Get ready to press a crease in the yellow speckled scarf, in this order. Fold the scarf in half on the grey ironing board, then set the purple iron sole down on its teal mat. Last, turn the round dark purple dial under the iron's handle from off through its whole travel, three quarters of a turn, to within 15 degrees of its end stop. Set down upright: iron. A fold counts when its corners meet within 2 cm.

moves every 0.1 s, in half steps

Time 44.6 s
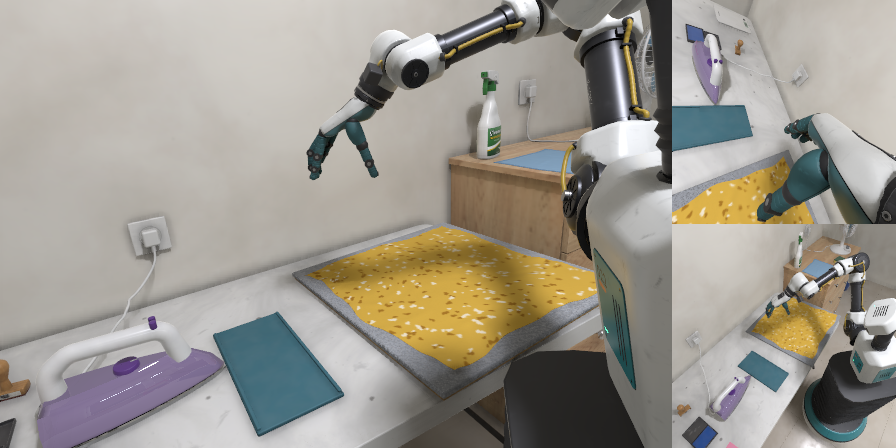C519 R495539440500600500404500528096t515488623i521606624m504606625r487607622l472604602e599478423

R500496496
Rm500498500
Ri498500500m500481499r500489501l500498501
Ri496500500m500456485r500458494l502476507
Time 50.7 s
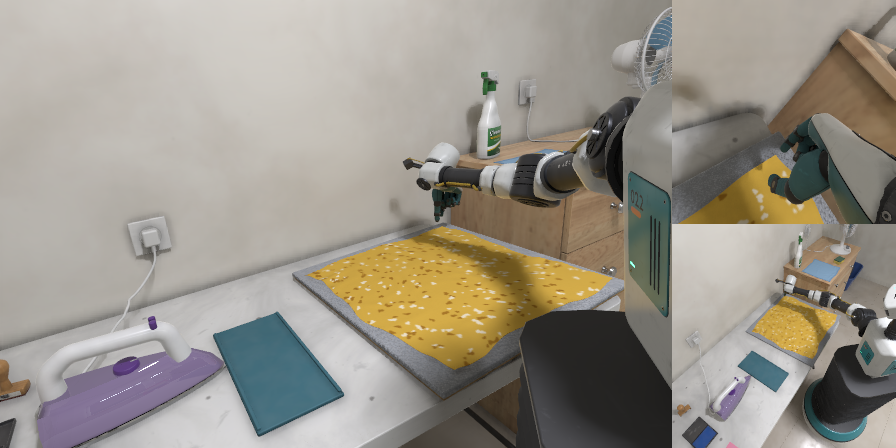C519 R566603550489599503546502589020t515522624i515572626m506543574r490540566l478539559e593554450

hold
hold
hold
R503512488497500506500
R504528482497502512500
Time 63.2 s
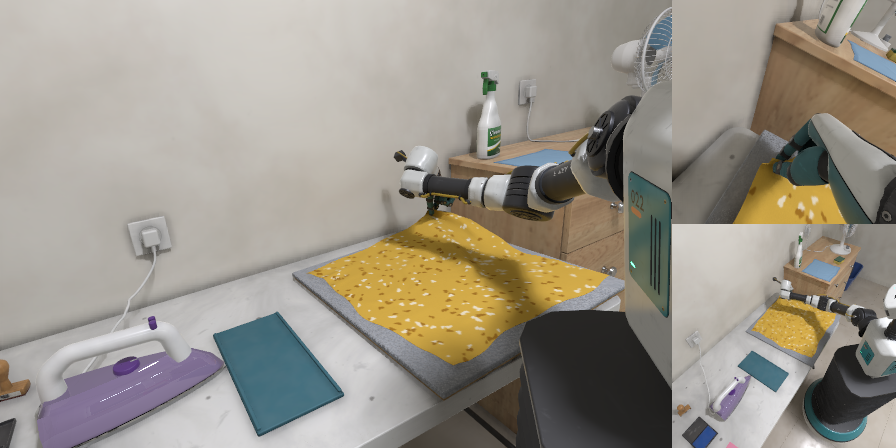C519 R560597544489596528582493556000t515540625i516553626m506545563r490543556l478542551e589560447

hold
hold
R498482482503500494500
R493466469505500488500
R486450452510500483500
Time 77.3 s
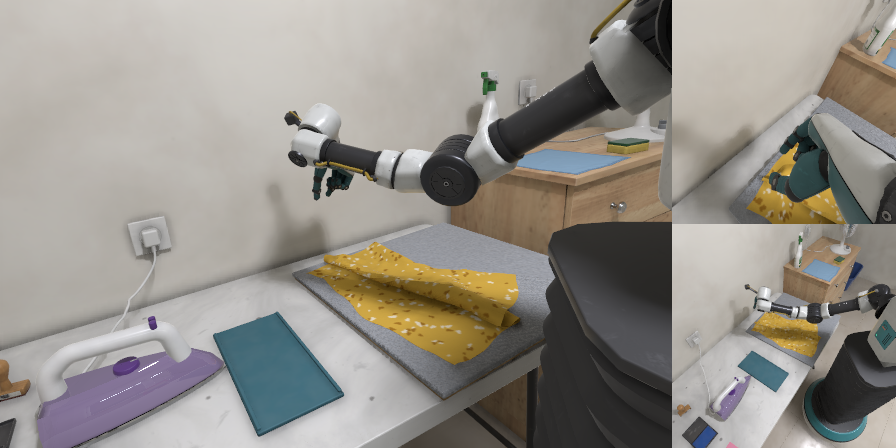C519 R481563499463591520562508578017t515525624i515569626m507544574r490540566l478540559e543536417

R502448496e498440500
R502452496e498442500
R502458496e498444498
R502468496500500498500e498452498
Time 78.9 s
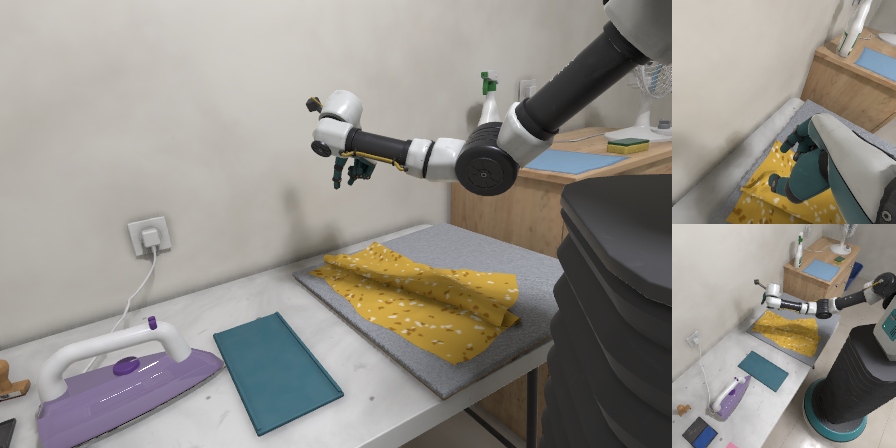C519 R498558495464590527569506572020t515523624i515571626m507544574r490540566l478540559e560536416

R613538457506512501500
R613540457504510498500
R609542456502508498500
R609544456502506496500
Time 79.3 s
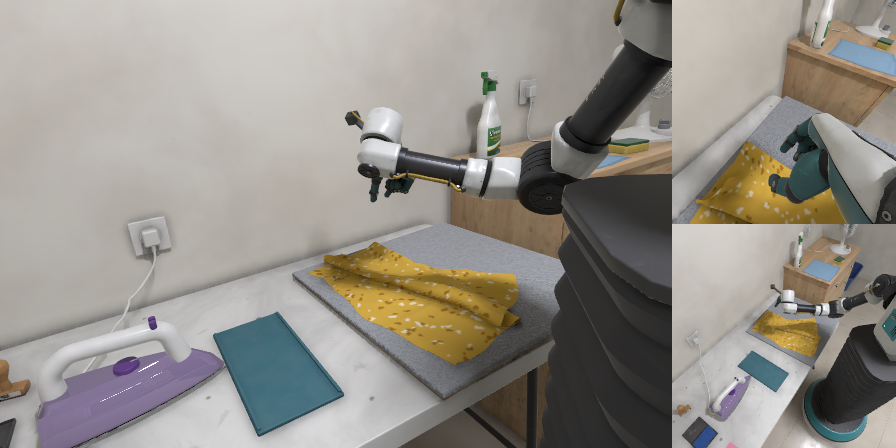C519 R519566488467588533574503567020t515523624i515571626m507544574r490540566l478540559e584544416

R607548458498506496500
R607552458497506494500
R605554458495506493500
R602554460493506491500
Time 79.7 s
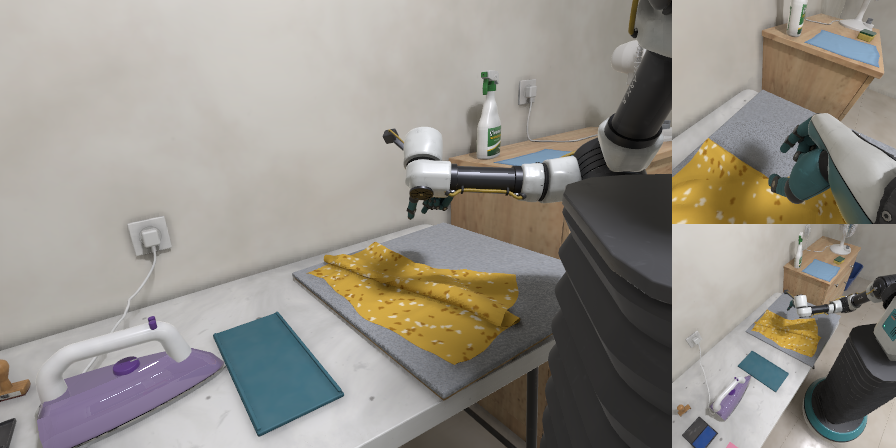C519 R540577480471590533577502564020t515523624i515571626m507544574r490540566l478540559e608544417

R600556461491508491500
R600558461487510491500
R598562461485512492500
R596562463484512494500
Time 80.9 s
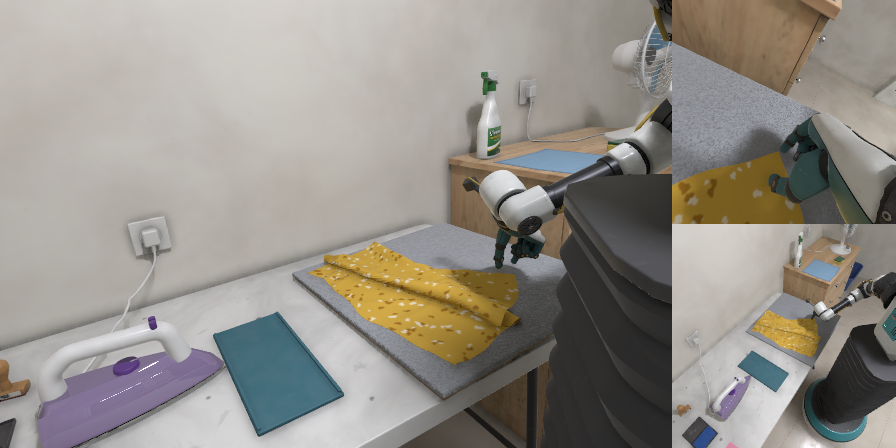C519 R585604463484597518588506546020t515523624i515571626m507544574r490540566l478540559e640526419

hold
hold
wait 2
R494498499
hold
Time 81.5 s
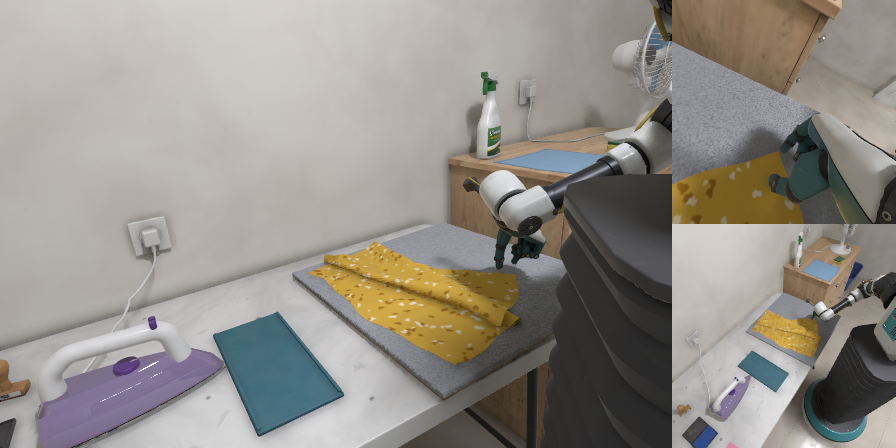C519 R585604464484597518588506546020t515523624i515571626m507544574r490540566l478540559e640526419

hold
hold
R496512498
R496524498
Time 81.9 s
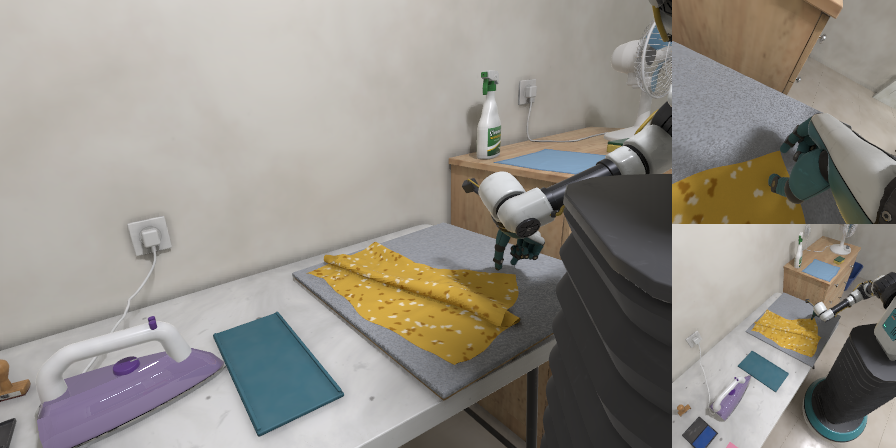C519 R584605464484597518588506546020t515523624i515571626m507544574r490540566l478540559e640527418

R494530497498500502500
R494524499
R496518500
R498516498
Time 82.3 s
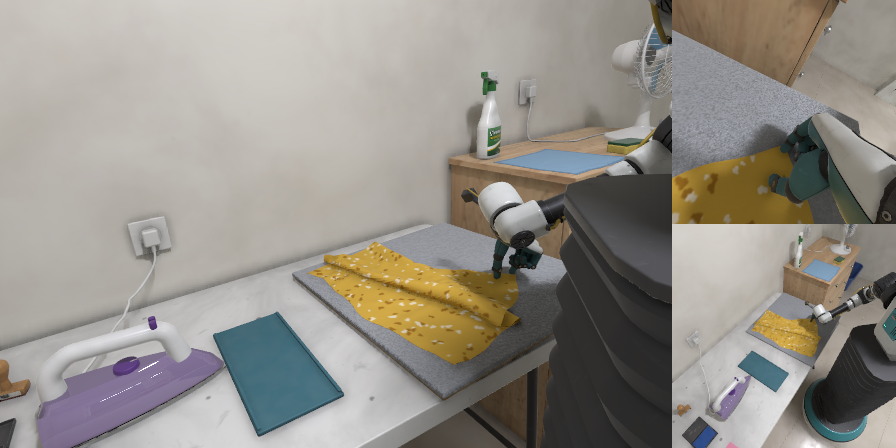C519 R584611463483597517588508546020t515523624i515571626m507544574r490540566l478540559e638533413

R498508498
hold
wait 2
Ri499500500
R494500497
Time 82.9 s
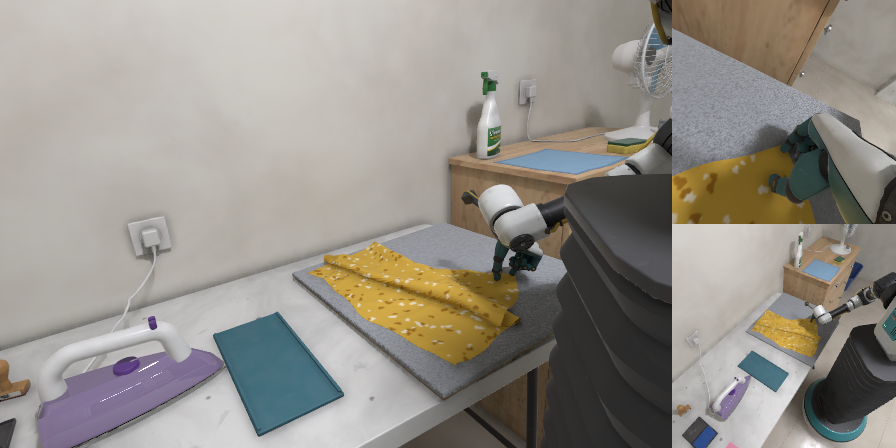C519 R584612463483597517588507546020t515523624i515571625m507544574r490540566l478540559e637534412

R490500495
R485500491
R481500490
R479500490
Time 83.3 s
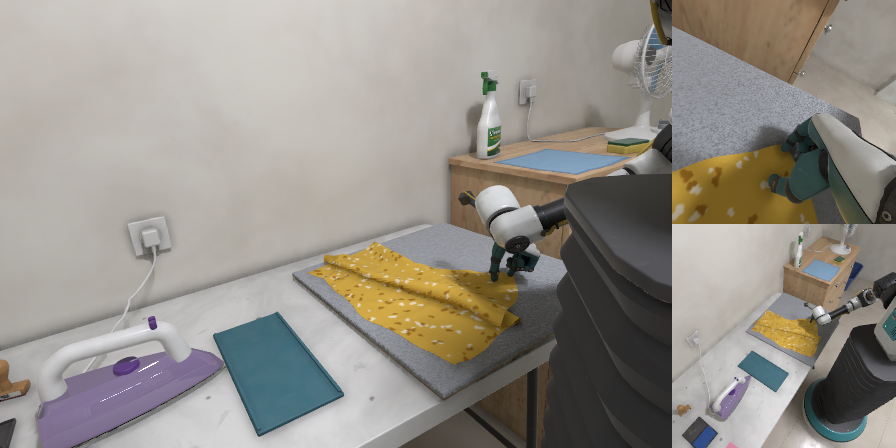C519 R582612462483597517588507546021t515522624i515573626m507544574r490540566l478540559e636536410

R479500490
R483500490i500497499
hold
hold
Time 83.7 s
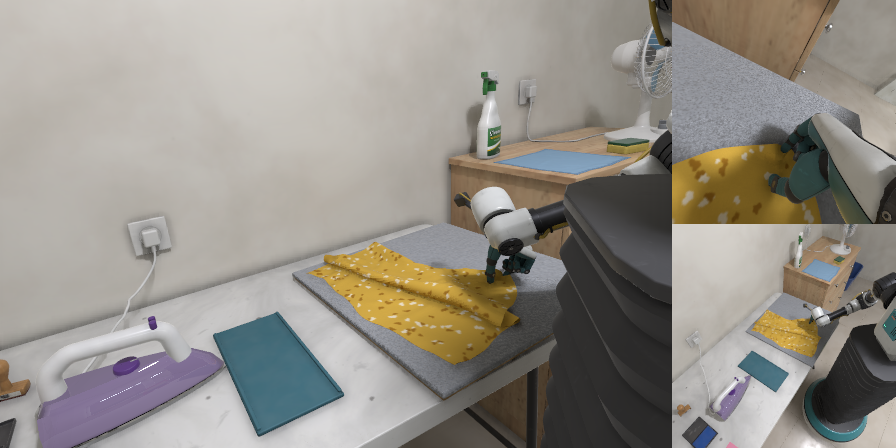C519 R579612461483597517588507546020t515522624i515571625m507544574r490540566l478540559e634539408

hold
R498498500502500498500
R498500500503500494500t501506499i501495500m500500499r500500499
R498500500505502490500t500504500i500497501m500499500r499500500
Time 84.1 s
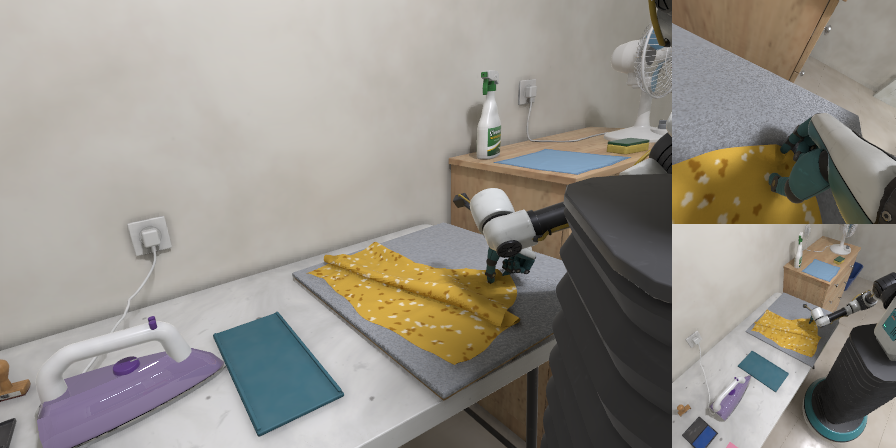C519 R579612461485597518589505546016t515525624i515569625m507544574r490540566l478540559e633540408

R498500498505502488500t500504501i500497501r499500500
R498500498505502490500i500496500
R500500500t500504500i500494500r501500500
R502500500t500506500i500494500
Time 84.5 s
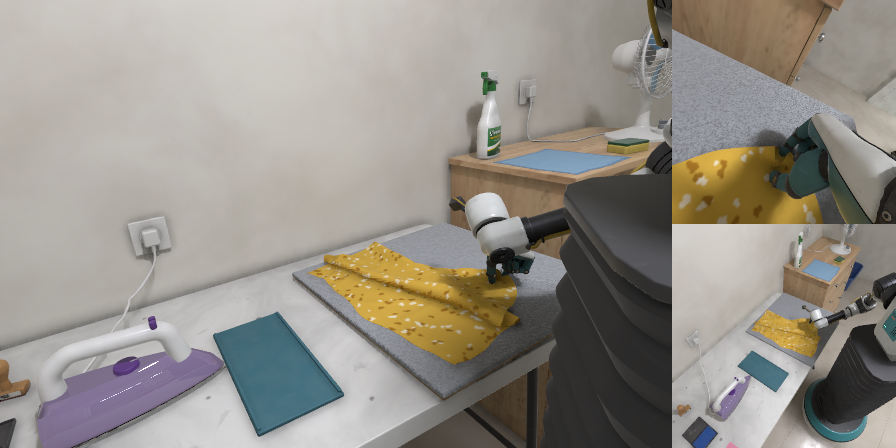C519 R580612461490597521589499545011t515528625i515564626m507543574r490540566l478540559e630543405

R504500502t501513497i502490497m500501499r500500499
R506498503t502525492i504479492m500500497r500500497l501500498
R506498505500500500500t503531487i505472487m500500497
R506494503500500502500t502519491i503482492m500500497r500500497l501501497
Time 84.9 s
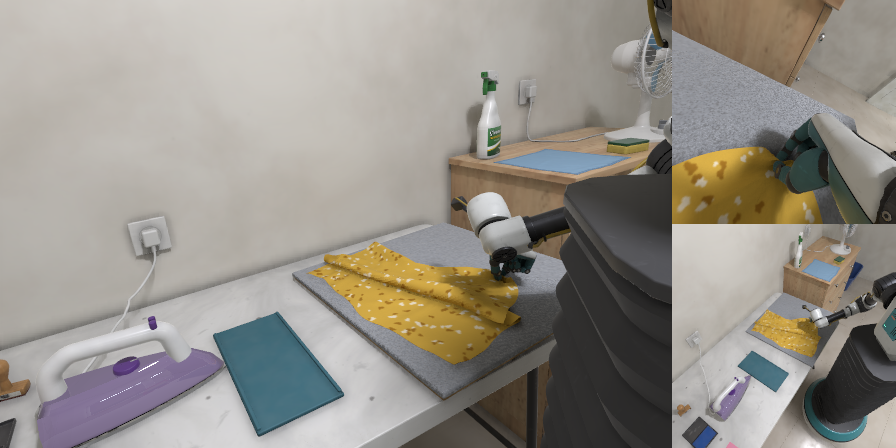C519 R581612462490597521589499545000t516540622i517553623m507543571r490540563l479540557e631542406

R506494501t501512495i501490496m500500497r500500497
R504494500t501507498i501494498m500500497r500500497l500500498
Rt501508498m500500497r500500497l500500498
Ri501493498m500500497r500500497l500500498
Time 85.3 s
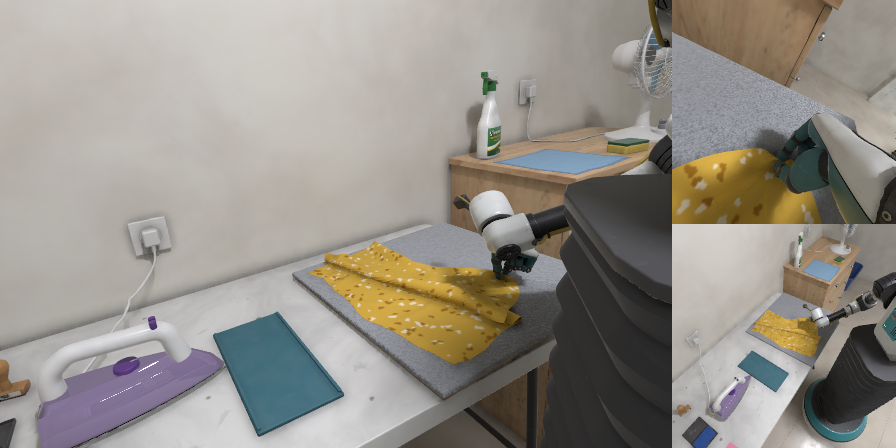C519 R582612462489597520589500545000t516540623i517554623m507544568r490540560l479540554e632541407

Rt501509497i501492497m500500497l500501498
Rm500500497r500501498l500501498
Rt501510497m500500497r500501498l500501498
Rm500501498
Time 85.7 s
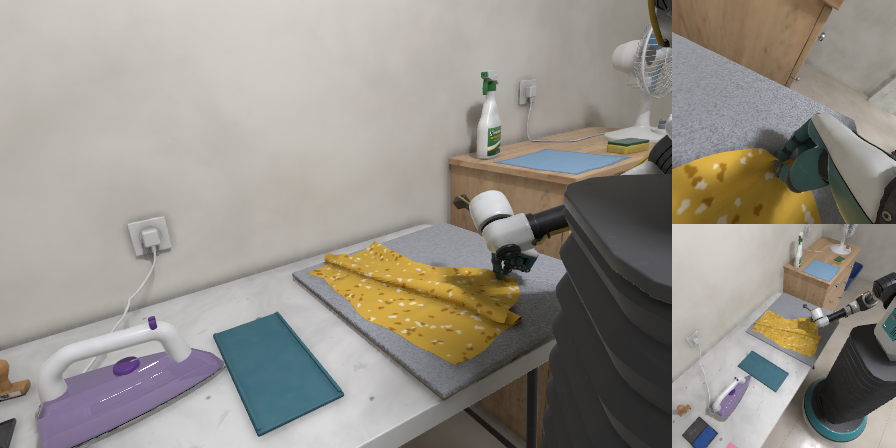C519 R582612462490597520589500545000t516540623i517554624m507544564r490541557l478542552e632541407

Rr500501499
Ri502491497m500501499l500500499
Rr499501499
Rr499501499
Ri501490496
Rt501511496r500501500
R500494496500498500500
R507488493502492496500t501511496
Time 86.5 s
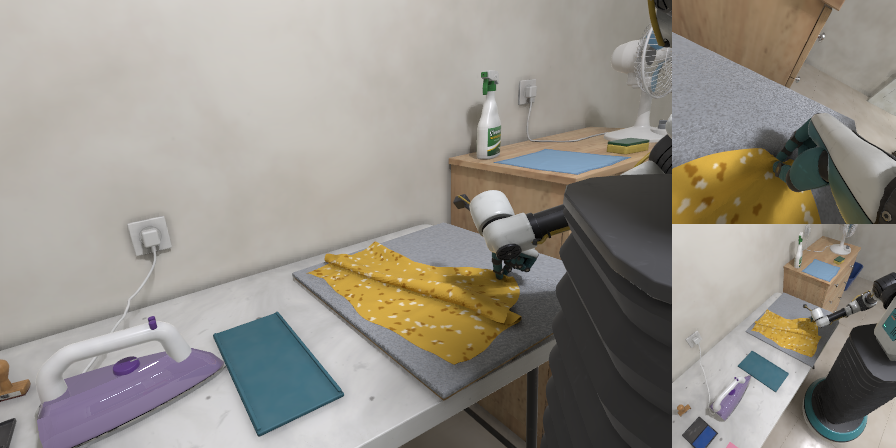C519 R582611462489597520589500546000t516540623i517553624m507545563r490543556l478542551e633541407

R513478489507486493500
R522470484509482487500
R526464478512478483500
R533460475512474479500
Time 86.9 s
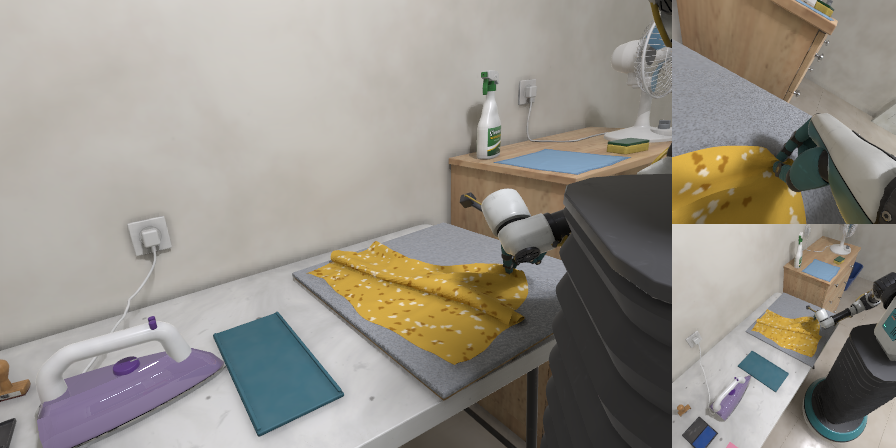C519 R587606459495597525582489557000t516540623i517553624m507545563r490543556l478542551e638539404

R537460473512474479500t501512496i502489496
R539462474508476477500t501515494i502486494
R537466475506480478500t502518492i503483492
R532468479504484478500t501512496i502489496
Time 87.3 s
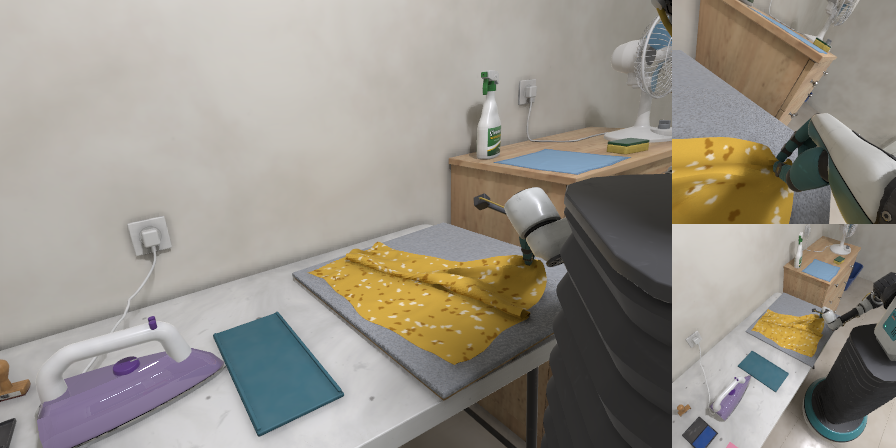C519 R594600456503595530571476567000t515540623i517553624m507545563r490543556l478542551e646535400

R528472483504486482500t501511496i502490497
R522478484503488486500
R515484487503492490500t501512496
Ri501489496
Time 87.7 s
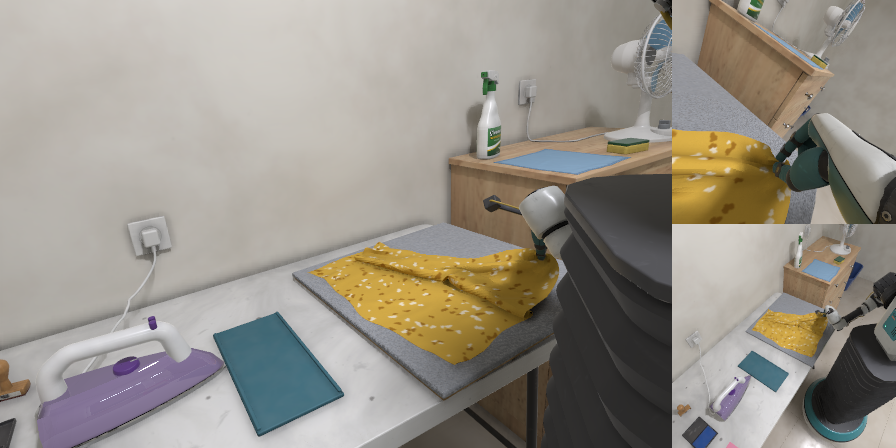C519 R599595453510594533562468571000t515539624i517553625m507545563r490543556l478542551e651532398

hold
Rt501513495
Rt501514495
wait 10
R474490496496494502500
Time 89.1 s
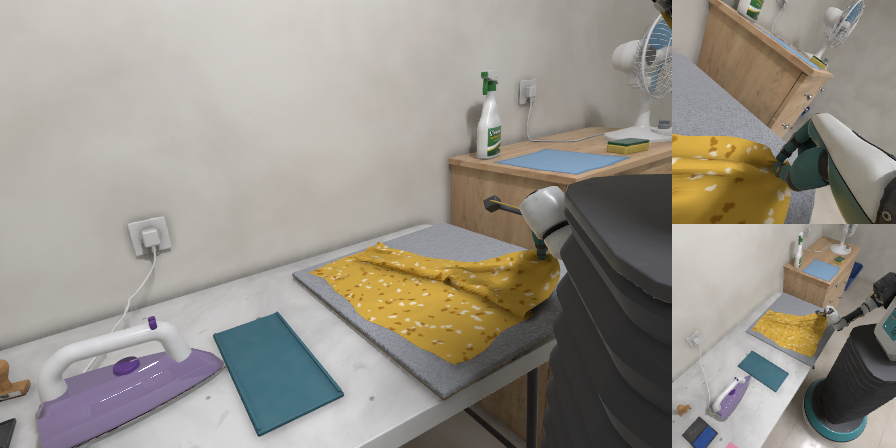C519 R599595453511594533562468571000t515539624i517552625m507545563r490543556l478542551e651532398

R449480491492486503500
R421470484487478507500
R405464481485476511500
R394458478484472517500
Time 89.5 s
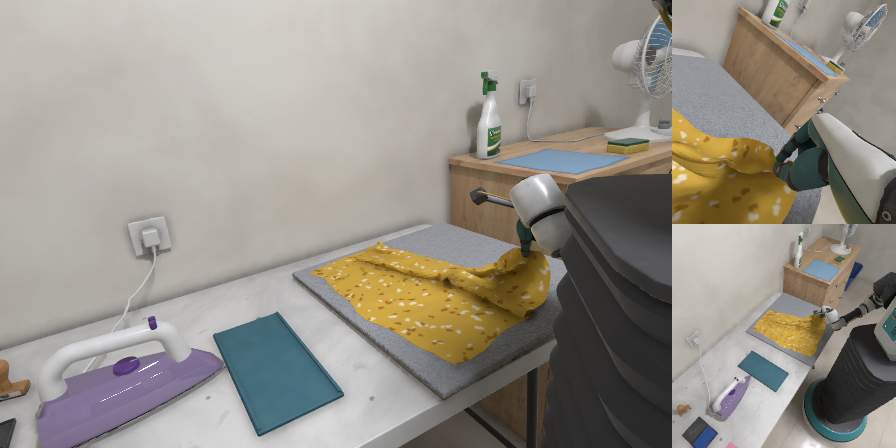C519 R587591450503596527554476580000t515539624i517552625m507545563r490543556l478542551e647535398

R392454476486472521500
R392456472486470523500t502515495i503487495
R394462470486472525500t502514495i502489495
R397476468484472525500
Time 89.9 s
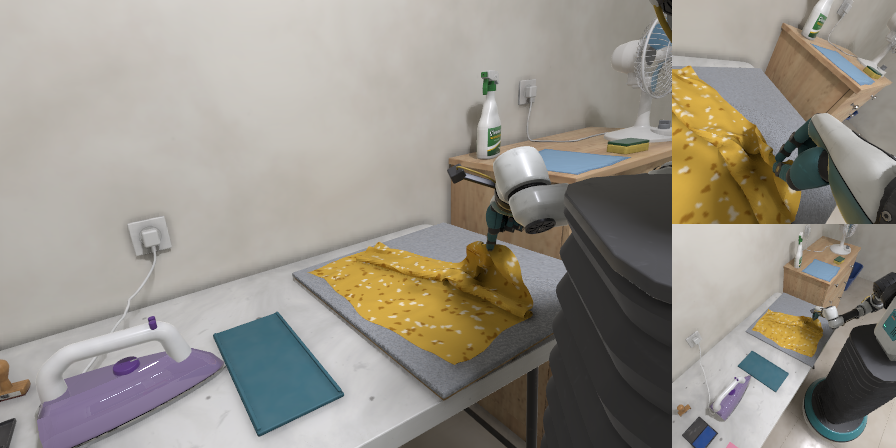C519 R566583444485598516540491591000t516540624i518553625m507545563r490543556l478542551e641540397

R401488468482472524500t501517494i501485494
R405506465478472522500t502519492i503482492
R411522463476472520500t503522490i504479490
R418538458472474517500t504525488i505476488
